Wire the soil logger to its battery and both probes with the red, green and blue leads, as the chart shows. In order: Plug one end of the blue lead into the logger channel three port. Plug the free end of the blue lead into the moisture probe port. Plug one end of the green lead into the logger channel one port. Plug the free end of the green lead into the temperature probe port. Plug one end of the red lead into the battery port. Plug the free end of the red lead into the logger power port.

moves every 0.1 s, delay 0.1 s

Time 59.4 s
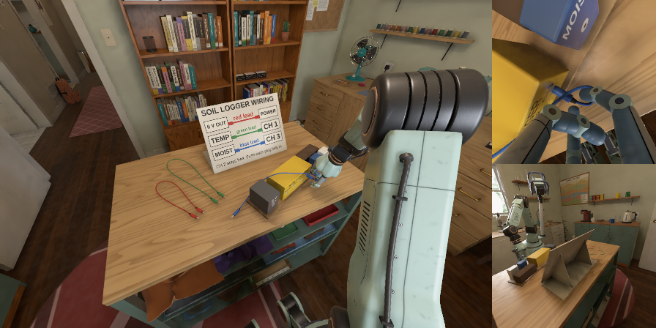C542 R573640384478594525563533429028t500528602i516508646m483509646e556528307

R503493498
R506485496
R511475493
R514467490500498500500
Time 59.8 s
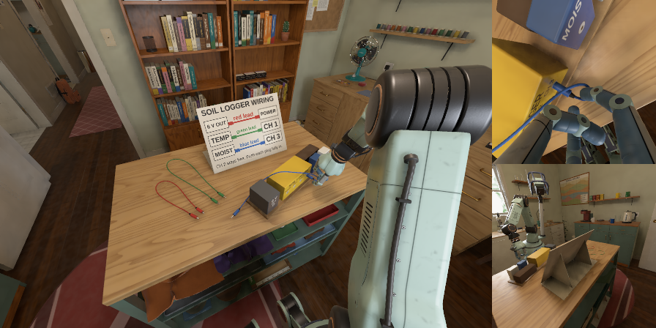C542 R575634382478594525563533429028t500528602i516509646m483509646e556526303

R510465488499492499500
R501467486498485498500
R486470483497480497500
R472472480497476497500
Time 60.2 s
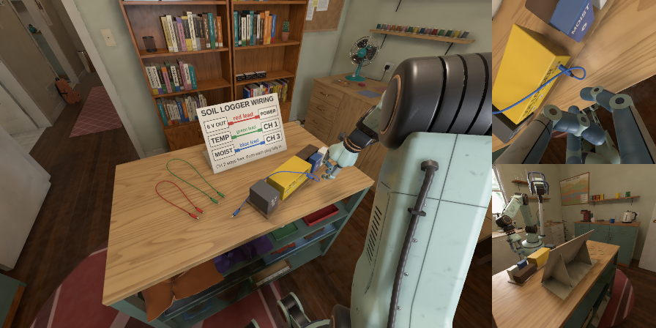C542 R575619375477596518576530442028t500528602i516509646m483509646e553521295

R457477479498473497500
R447482479498472497500
R442488480498473497500
R440493482498474498500
